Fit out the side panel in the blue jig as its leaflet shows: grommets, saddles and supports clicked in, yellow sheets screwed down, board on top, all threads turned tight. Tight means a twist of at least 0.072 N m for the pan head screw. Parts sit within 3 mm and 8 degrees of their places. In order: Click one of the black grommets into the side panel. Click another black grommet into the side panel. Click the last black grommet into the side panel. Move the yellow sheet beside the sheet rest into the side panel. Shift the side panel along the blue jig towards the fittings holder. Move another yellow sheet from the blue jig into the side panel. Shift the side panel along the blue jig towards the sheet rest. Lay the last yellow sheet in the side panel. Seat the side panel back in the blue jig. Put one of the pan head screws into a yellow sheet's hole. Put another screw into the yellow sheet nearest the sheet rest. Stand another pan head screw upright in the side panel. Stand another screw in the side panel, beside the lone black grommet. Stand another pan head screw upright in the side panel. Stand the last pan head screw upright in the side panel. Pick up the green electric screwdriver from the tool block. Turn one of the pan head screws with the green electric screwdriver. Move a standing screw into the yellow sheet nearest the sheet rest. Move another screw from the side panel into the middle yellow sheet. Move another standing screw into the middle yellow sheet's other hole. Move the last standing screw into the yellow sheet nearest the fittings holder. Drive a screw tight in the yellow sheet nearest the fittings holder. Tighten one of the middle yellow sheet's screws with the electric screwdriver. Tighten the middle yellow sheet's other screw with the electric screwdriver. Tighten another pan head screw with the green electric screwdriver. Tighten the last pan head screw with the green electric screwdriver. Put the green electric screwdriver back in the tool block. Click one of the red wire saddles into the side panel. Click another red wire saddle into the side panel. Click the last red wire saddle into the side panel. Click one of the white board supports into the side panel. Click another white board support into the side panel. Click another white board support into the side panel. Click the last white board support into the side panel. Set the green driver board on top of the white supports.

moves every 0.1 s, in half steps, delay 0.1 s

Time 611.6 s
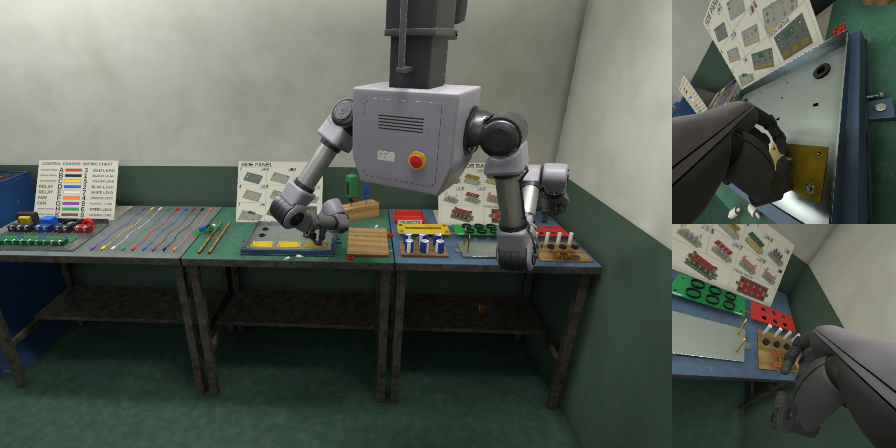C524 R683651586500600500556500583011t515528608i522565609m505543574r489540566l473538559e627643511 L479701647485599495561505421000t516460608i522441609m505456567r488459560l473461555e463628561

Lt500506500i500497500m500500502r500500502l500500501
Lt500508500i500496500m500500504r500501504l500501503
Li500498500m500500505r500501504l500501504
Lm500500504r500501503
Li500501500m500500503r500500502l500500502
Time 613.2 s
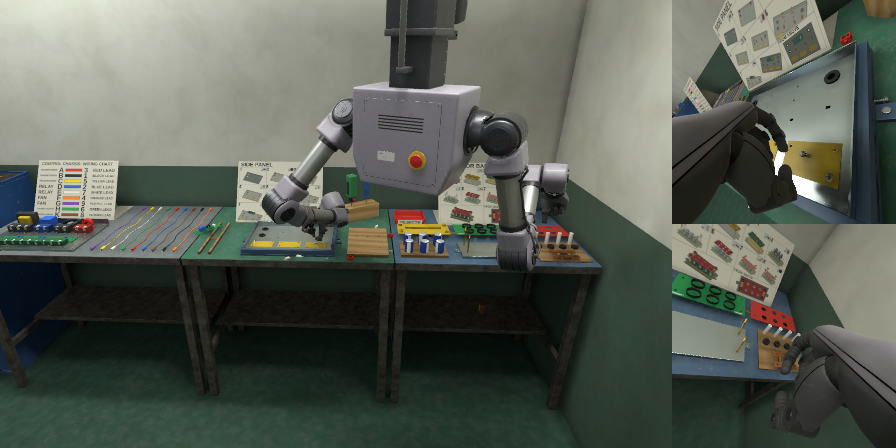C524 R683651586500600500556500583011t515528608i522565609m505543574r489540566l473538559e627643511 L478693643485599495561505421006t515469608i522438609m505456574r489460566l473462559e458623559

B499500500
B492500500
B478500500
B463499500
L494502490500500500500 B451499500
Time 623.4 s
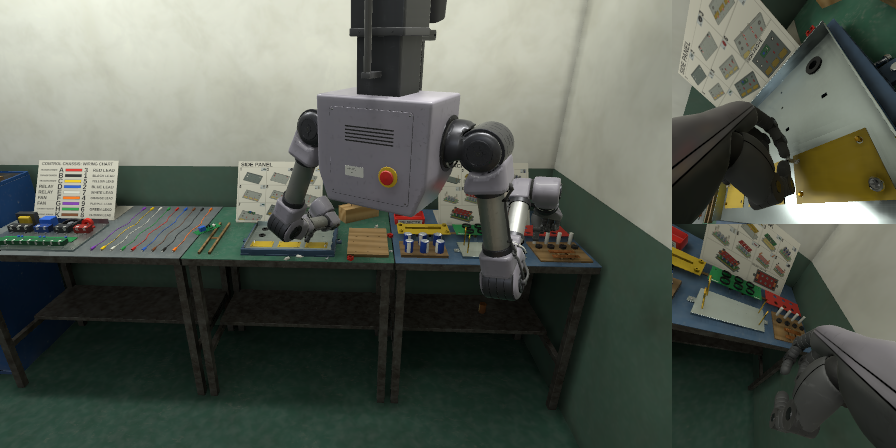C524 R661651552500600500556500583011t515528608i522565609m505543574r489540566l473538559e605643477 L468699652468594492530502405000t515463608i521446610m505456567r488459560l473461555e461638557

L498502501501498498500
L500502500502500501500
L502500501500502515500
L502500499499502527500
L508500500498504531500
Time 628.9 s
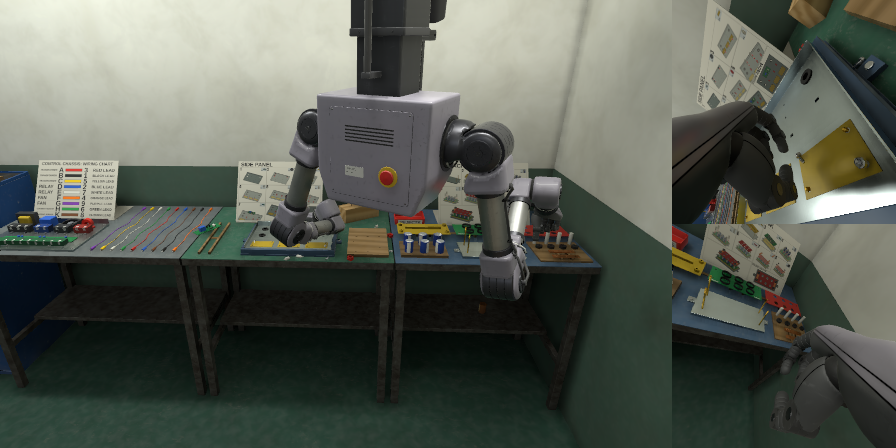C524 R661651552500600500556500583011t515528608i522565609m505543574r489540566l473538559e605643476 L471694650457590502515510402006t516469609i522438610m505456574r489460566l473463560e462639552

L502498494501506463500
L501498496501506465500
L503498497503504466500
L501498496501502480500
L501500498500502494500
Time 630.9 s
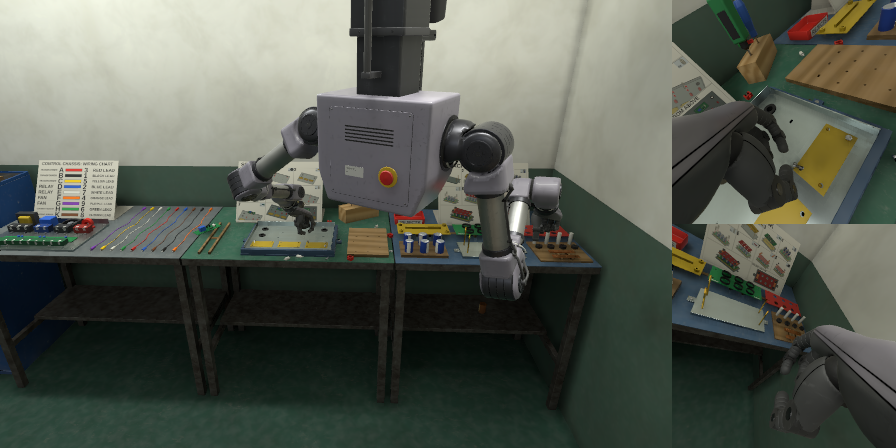C524 R661651552500600500556500583011t515528608i522565609m505543574r489540566l473538559e605643477 L469692653511597480446488416006t516469609i522438610m505456574r489460566l473463560e429609572

L496494509487534486500
L496496509488534489500
L496498509488534489500
L498512506492526492500
L501524502495516497500
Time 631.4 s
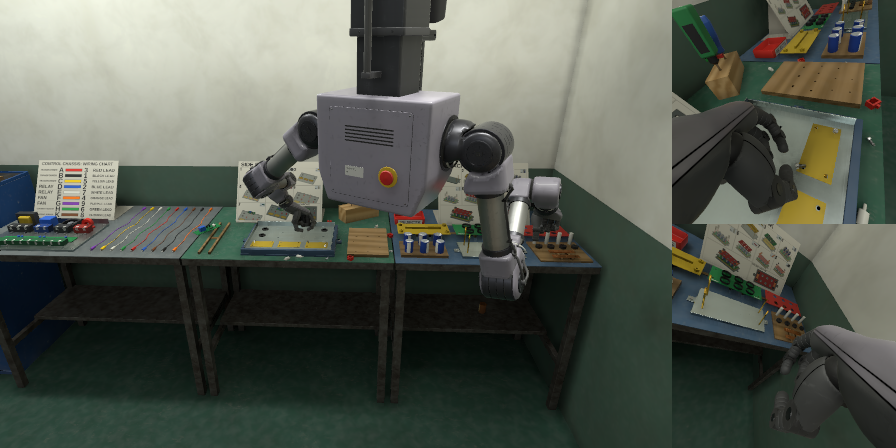C524 R661651552500600500556500583011t515528608i522565609m505543574r489540566l473538559e605643477 L468690655513593465421488439006t516469609i522438610m505456574r489460566l473463560e441612585

L500520500496508499500
L500506500
hold
hold
L508514492
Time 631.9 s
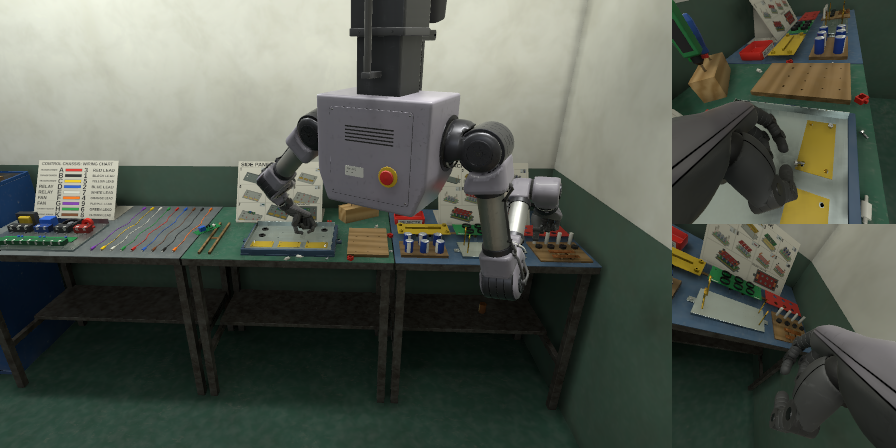C524 R661651552500600500556500583011t515528608i522565609m505543574r489540566l473538559e605643477 L468693655513591461417489446006t516469609i522438610m505456574r489460566l473463560e449614590

L516528486499498502500
L514536487
L505534495
L500520500
hold
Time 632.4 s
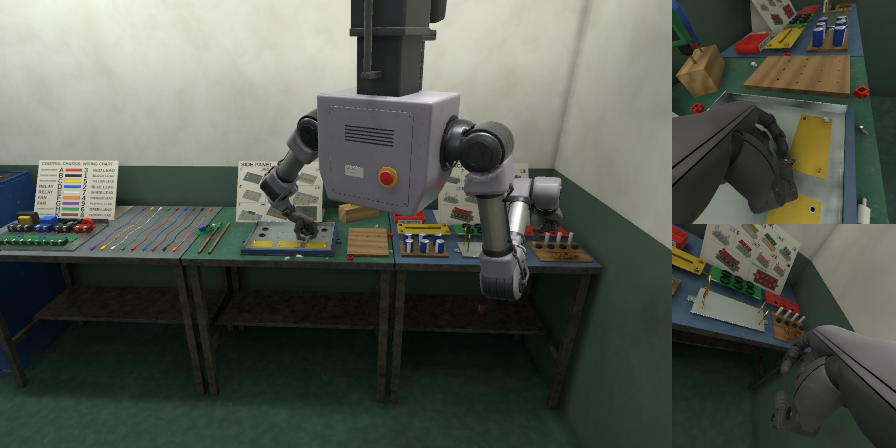C524 R661651552500600500556500583011t515528608i522565609m505543574r489540566l473538559e605643477 L470700653512591461417488445006t516469609i522438610m505456574r489460566l473463560e453617590

L498500499500500500500
hold
hold
L502504501
L502506499
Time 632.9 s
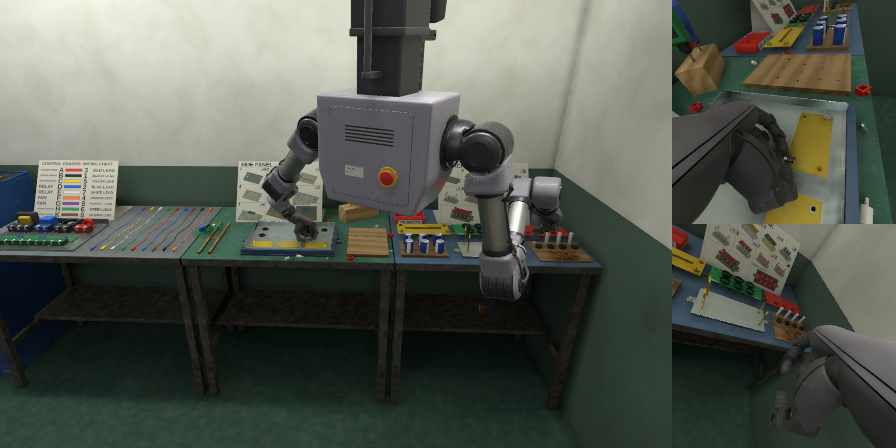C524 R661651552500600500556500583011t515528608i522565609m505543574r489540566l473538559e605643477 L470701653512591461417488445006t516469609i522438610m505456574r489460566l473463560e453617590

L502504499
L500502500
Lt500496500i500502500
Lt500493500i500505500
hold
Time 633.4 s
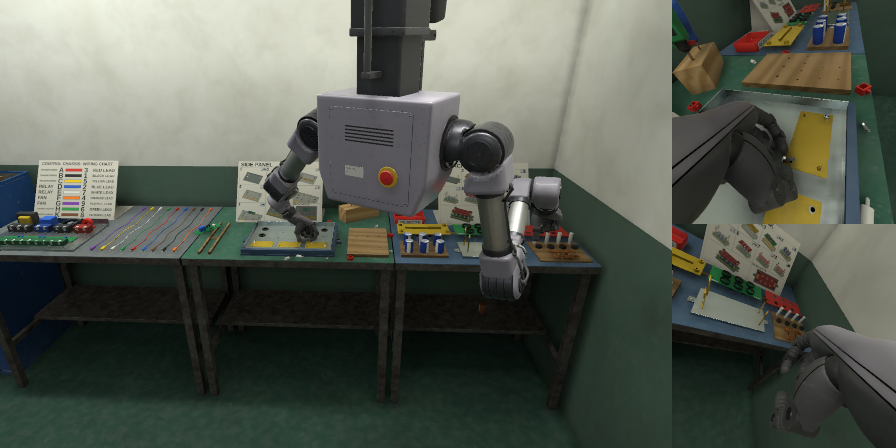C524 R661651552500600500556500583011t515528608i522565609m505543574r489540566l473538559e605643477 L470702653512591461417488445005t516468609i522439610m505456574r489460566l473463560e454617591

Li500505500
Lt500502500i500505500
Lt500500499i500501499l500500499
Lt500498498i500501498m500500497r500500498l500500498
Lr500500497l500500497
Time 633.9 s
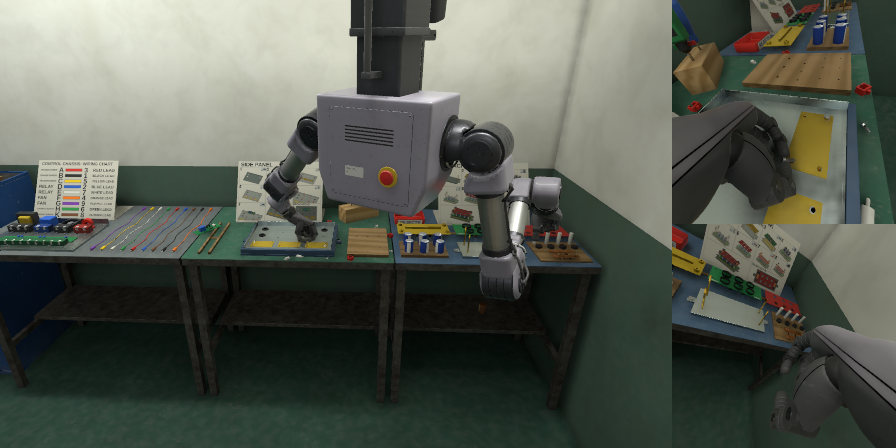C524 R661651552500600500556500583011t515528608i522565609m505543574r489540566l473538559e605643477 L471702653512591461417488445000t516465609i522445610m505456574r489460566l473463560e454617591

Lt500496499i500502500m500500497
Li500502500m500500497r500500497l500500498
Lt501498500m500500497r500499498l500499498
Lr500499498
L500494500
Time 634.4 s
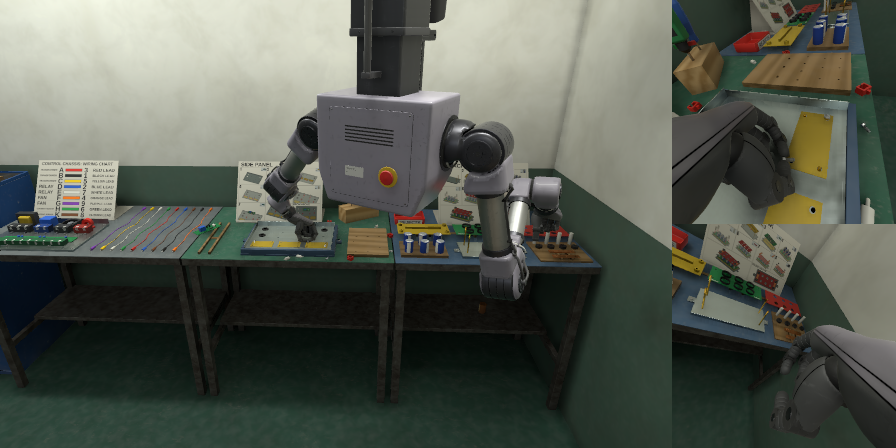C524 R661651552500600500556500583011t515528608i522565609m505543574r489540566l473538559e605643477 L471702653512591461417488445000t515463608i522444610m505456570r489460562l473462556e454617591

L498488499t500498499
L498480499
L500474500
L501482498
Li500503498
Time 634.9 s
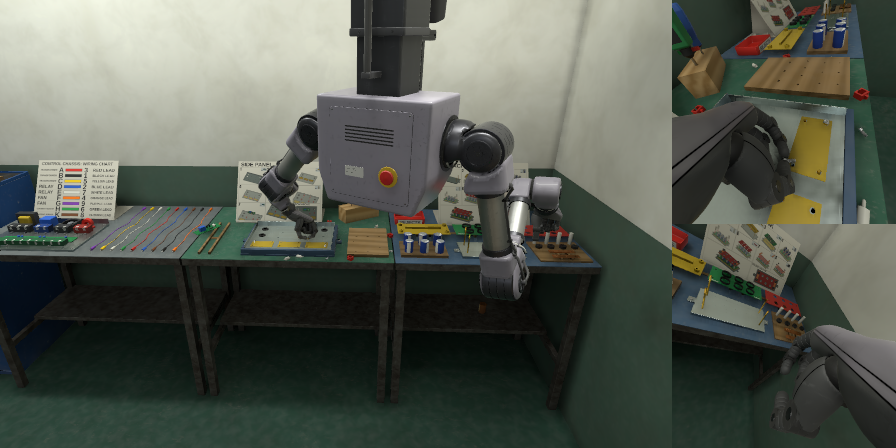C524 R661651552500600500556500583011t515528608i522565609m505543574r489540566l473538559e605643477 L470698653512591461417488445000t515463608i522445610m505456569r488459561l473462555e450616588

L500500500
hold
L499500502500498500500
L487498503504488507500
L476496506508476517500
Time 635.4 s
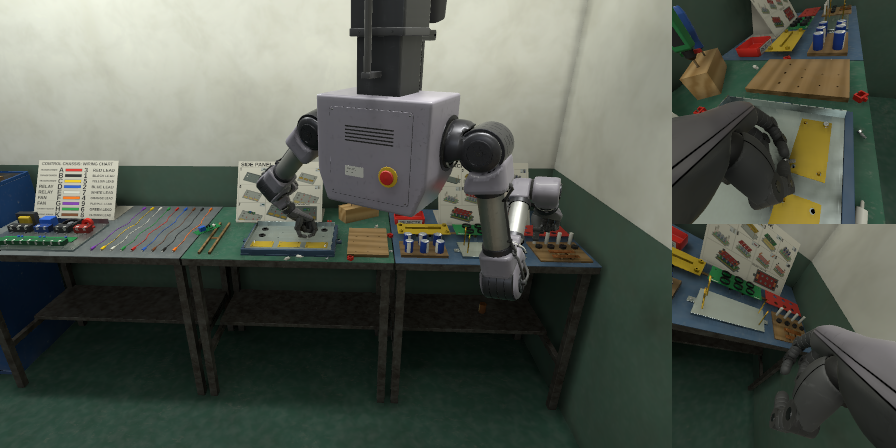C524 R661651552500600500556500583011t515528608i522565609m505543574r489540566l473538559e605643477 L470697653513591461418488445000t515463608i522445609m505456569r488459561l473462555e449616588

L471496507509470519500
L473496509510470517500
L475496510512470518500
L473498507511470520500
L473498507511470520500
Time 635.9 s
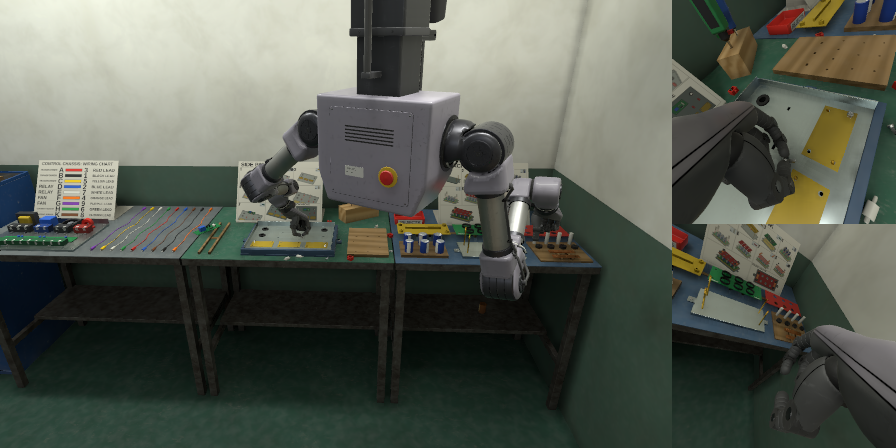C524 R661651552500600500556500583011t515528608i522565609m505543574r489540566l473538559e605643476 L463696656506596472437482424000t515463608i522445609m505456569r488459561l473462555e437613578

L475496510512470518500m500500499
L475496510512470518500r500500499l500500499
L473498507509472519500
L473498509509470519500
L475498510509470519500
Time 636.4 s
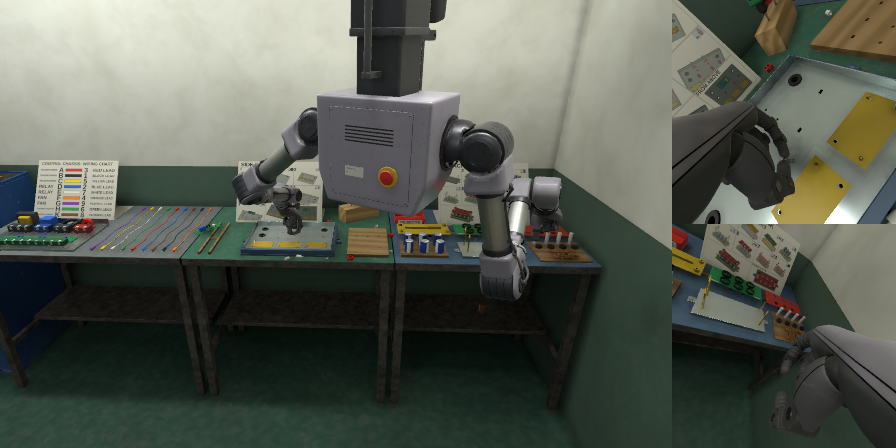C524 R661651552500600500556500583011t515528608i522565609m505543574r489540566l473538559e605643477 L455695659495598482465481408000t515463608i522445609m505456568r488459560l473462554e432613571

L475498510511470520500
L475498508511470520500
L473498507511470520500
L472498511509470519500
L474498512509470519500
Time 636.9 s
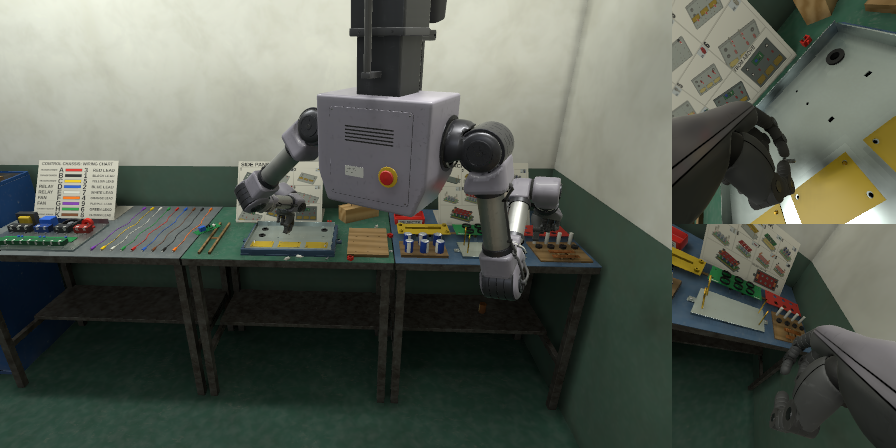C524 R661651552500600500556500583011t515528608i522565609m505543574r489540566l473538559e605643477 L447694662481598489496488401000t515463608i522445609m505456568r488459560l473462554e435618568

L475498510511472520500
L475500510511472520500
L475500510509470519500
L474498512509470519500
L475500510509472519500
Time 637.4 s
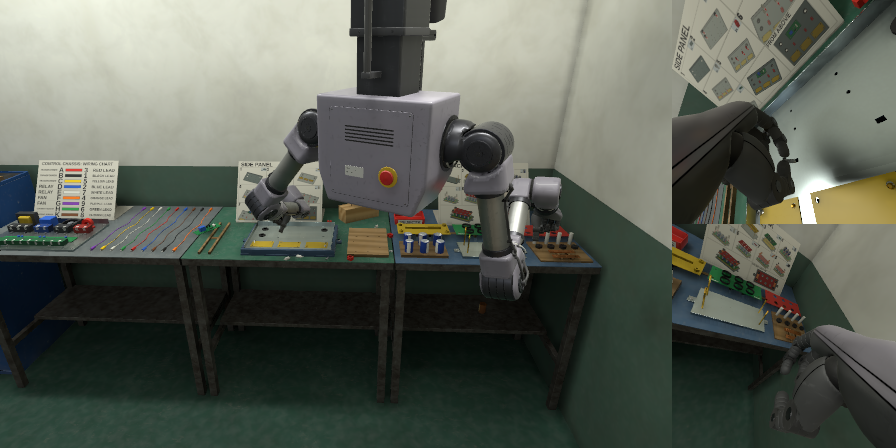C524 R661651552500600500556500583011t515528608i522565609m505543574r489540566l473538559e605643477 L439693665468594491525499403000t515463608i522445609m505456568r488459560l473462554e444625568

L480508507508476517500
L484518506507482514500
L493524504502490507500
L498522501
L498512499
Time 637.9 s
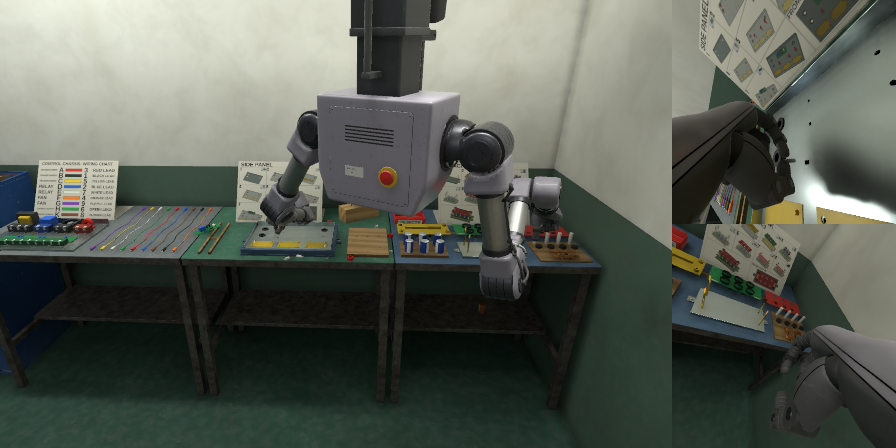C524 R661651552500600500556500583011t515528608i522565609m505543574r489540566l473538559e605643477 L434696667458590489543509410000t515463608i522445609m505456568r488459560l473462554e454630572

L500506500
hold
L500500500501500502500
hold
L501500498500500500500
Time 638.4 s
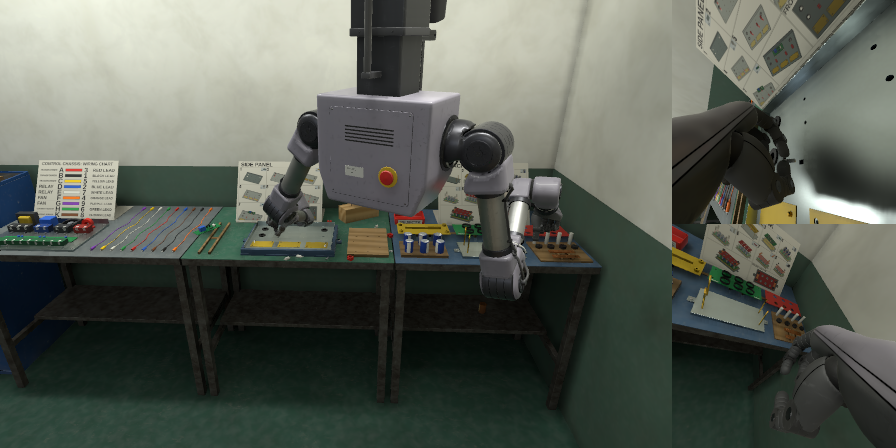C524 R661651552500600500556500583011t515528608i522565609m505543574r489540566l473538559e605643477 L434698667458590489543510410000t515463608i522445609m505456568r488459560l473462554e456630573

hold
hold
L502502501
L504506499
L506506500499500502500
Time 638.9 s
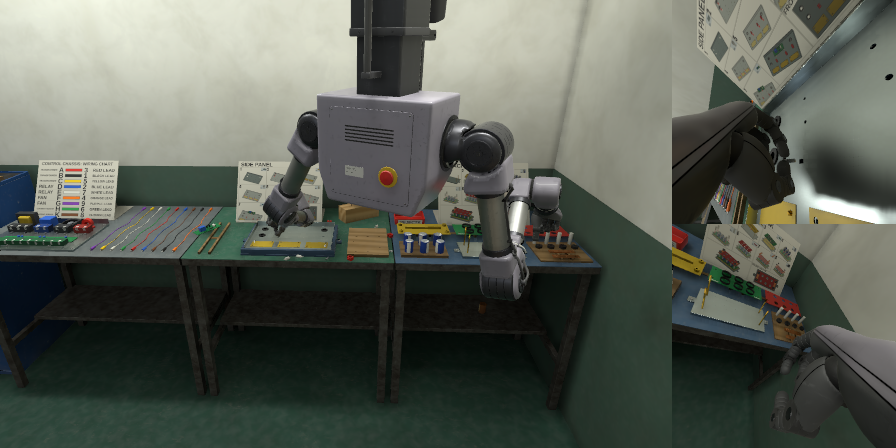C524 R661651552500600500556500583011t515528608i522565609m505543574r489540566l473538559e605643477 L434698667457590489543510410000t515463608i522445609m505456568r488459560l473462554e456630573

L504506499499500504500
L504504501498500506500
L504504501498502508500
L504504501497502512500
L504504499497500512500
